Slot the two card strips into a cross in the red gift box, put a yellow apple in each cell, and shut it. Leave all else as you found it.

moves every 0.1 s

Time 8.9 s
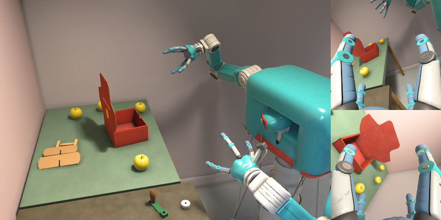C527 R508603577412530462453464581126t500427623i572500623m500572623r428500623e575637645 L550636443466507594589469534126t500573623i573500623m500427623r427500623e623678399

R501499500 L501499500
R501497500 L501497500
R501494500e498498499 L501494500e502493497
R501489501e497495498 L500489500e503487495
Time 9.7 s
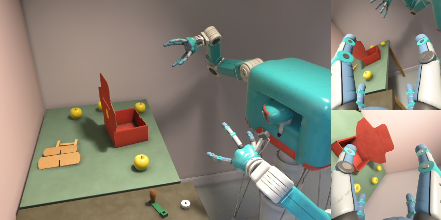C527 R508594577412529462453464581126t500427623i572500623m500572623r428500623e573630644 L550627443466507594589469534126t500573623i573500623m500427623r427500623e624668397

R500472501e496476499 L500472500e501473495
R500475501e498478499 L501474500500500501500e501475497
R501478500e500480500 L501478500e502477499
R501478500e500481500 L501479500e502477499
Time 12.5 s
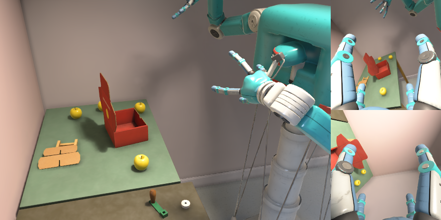C527 R508538577412530462453464581126t500427623i572500623m500572623r428500623e571576642 L550571443466507594589469534126t500573623i573500623m500427623r427500623e629606393

hold
hold
R504503495502497498500t500507500i493500500m500493500r507500500 L501505497502498498500t500492500i492500500m500508500r508500500
R508509488505493494500t500512500i488500500m500488500r512500500 L502513492504496495500t500488500i488500500m500512500r512500500
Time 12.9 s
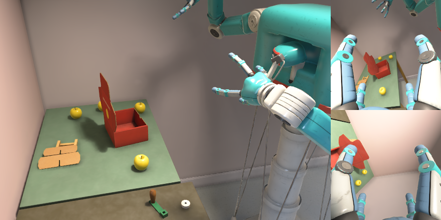C527 R509539576414532460450464579124t500431624i569500624m500569624r431500624e571576642 L550573442465506593587466535124t500569624i569500624m500431624r431500624e629607393

R513517479509488490500t500511500i489500500m500489500r511500500 L503525483508493489500t500489500i488500500m500511500r511500500
R517524472511483487500t500509499i490500499m500490499r510500499 L504535476512490485500t500491499i489500499m500511499r511500499
R519528467513481485500t500506500i490500500m500490500r510500500 L505543473514488482500t500494500i496500500m500504500r504500500
R519529466513480484500t500505500i489500500m500489500r511500500 L506545472514487481500t500495500i496500500m500504500r504500500
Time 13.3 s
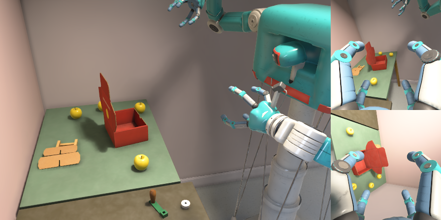C527 R515549565431552450429464560101t500442623i557500623m500557623r443500623e569569643 L551587434453500588574445539102t500558623i557500623m500443623r443500623e642614396

R520528466513479484500t500505500i488500500m500488500r512500500 L507544471515486481500t500502501i495500501m500505501r505500501
R521528467512480483500t500506500i489500500m500489500r511500500 L509541471516485482500t500495501i481500500m500518500r518500500
R525525472510481481500t500508500i489500500m500489500r511500500 L512539471517485482500t500498500i498500500m500502500r502500500
R528522477507482479500t500508500i488500500m500488500r512500500 L514537471518485483500t500495500i495500500m500505500r505500500
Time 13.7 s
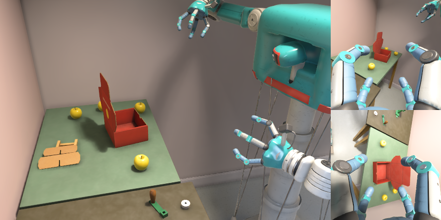C527 R527564550469578446406481527079t500450623i543500623m500543623r457500623e564554642 L555607419433496574542416534089t500554624i548500624m500452624r452500624e657619400

R531520480504484477500t500509500i488500500m500488500r512500500e493471495 L515534471518484484500t500500499i508500499m500493499r493500499
R533518482502486476500t500508500i488500500m500488500r512500500e493475494 L515531471518484485500
R531512482498488475500t500511500i487500500m500487500r513500500 L514526471519484487500
R527506481495491474500t500512500i487500500m500487500r513500500 L514522470520483488500
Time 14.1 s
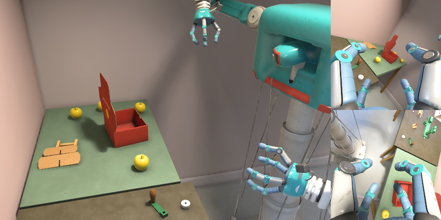C527 R541571542509582444402516508054t500462623i529500624m500529624r471500624e560544639 L561621406416494554517403515094t500554623i553500623m500447623r447500623e670622406

R523499479492496474500t500512500i487500500m500487500r513500500 L514519469520482489500i501500500
R519494478489500474500t500513500i494500500m500494500r506500500 L513516469520482490500
R514489476488503474500t500513499i493500499m500493499r507500499 L512512468521482492500
R507486475487505475500t500513499 L511509467521482493500
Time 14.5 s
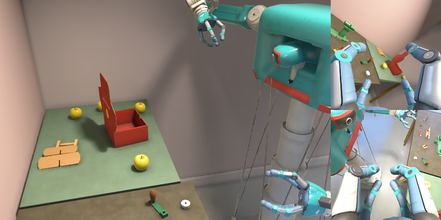C527 R549568532538563432415553503028t500477623i519500623m500519623r481500623e552554634 L566628391404494527502401486095t500554623i554500623m500446623r446500623e679623412

R499483473486508476500t500505498i489500496m500489496r511500496 L509506467521481494500
R493482471486511476500t500502500i498500500m500498500r502500500 L508504468521481495500
R490481471487512477500t500503499i495500498m500495498r505500498 L507502469522482496500
R487482470488513477500t500511496i487500493m500487493r513500493 L505501469522483497500
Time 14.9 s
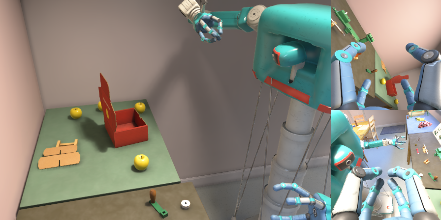C527 R546559519542533416440580501017t500483622i513500622m500513622r487500622e547565628 L569630376400497498503410456095t500554623i554500623m500446623r446500623e684623414

R482484469489514477500t500500501i500500501m500500501r500500501 L504500471523483497500
R478486469490515477500t500504498i493500496m500493496r508500496e490512485 L503500473523483497500
R476488469491516478500t500496503i509500504m500508504r491500504 L501499476524483497500
R475489469492516477500i507500503r493500503 L500498479524484498500
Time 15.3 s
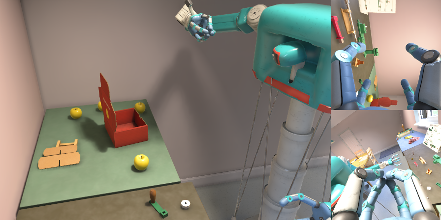C527 R536553505529508405470596499012t500485622i510500621m500511621r490500621e542571622 L570630364404507474514431429095t500554623i554500623m500446623r446500623e687617407

R475492468494516477500 L499499483524485497500
R476496467495516476500 L497501487525486496500
R478501465496516476500 L496501491526486496500
R480505464498515476500 L497502495526487495500
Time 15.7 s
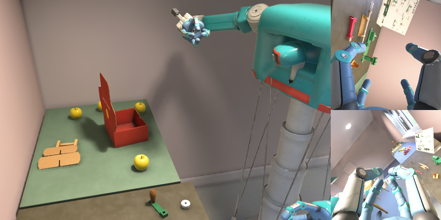C527 R526553489507495400506600496019t500483623i516500623m500516623r484500623e536568614 L569632359412525460528460413095t500554623i554500623m500446623r446500623e687604390

R480507465499515475500 L497501503525489493500e488475474
R481509465499516475500 L496501510525490491500
R486512465500516475500e481460462 L496502517526492490500e490486486
R493516464502515475500e484471456 L497501522526493489500e482477481
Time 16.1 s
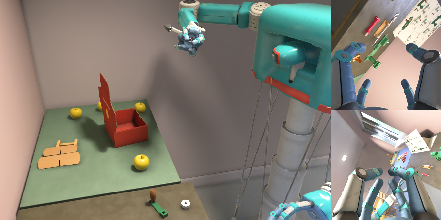C527 R518558474483497402541590490019t500483623i516500623m500516623r484500623e527550600 L568634364423551463538490408095t500554623i554500623m500446623r446500623e681595381

R501521464504515475500e486479451 L500499528524494487500e488481484
R507523464505515475500 L505496530522496484500e481472481
R512524464506515475500 L510493537521498480500
R516523465506515476500 L516490541518500478500
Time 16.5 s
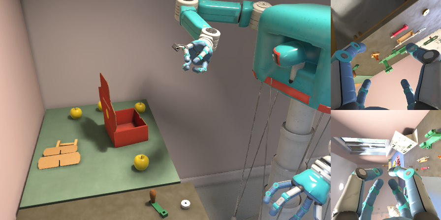C527 R521568458464514408569571484019t500483623i516500623m500516623r484500623e522544578 L571633379442578478543508410095t500554623i554500623m500446623r446500623e673583373

R524522470506515477500 L518489544517502478500
R534521475506516477500 L518489540515503479500
R543518479507516479500 L514491530511503484500
R549517483509516480500 L509495519507502490500
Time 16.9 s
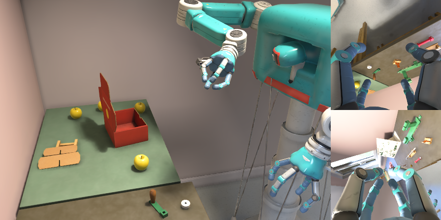C527 R536578448452537420583548472019t500483623i516500623m500516623r484500623e523544554 L579630394465593496543513411095t500554623i554500623m500446623r446500623e665578370

R550516485509516481500 L504497509504500495500
R546515487508515483500 L501498503
R534511491506511487500
R521506494503507492500
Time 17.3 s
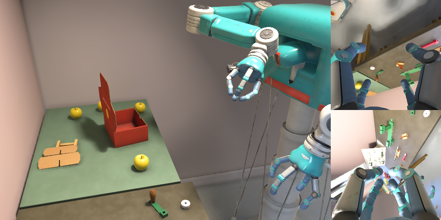C527 R552584444449555434586534461019t500483623i516500623m500516623r484500623e531547533 L579630395467594498544514411095t500554623i554500623m500446623r446500623e664578370

R510502498501503496500
hold
hold
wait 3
R501498500 L501498501
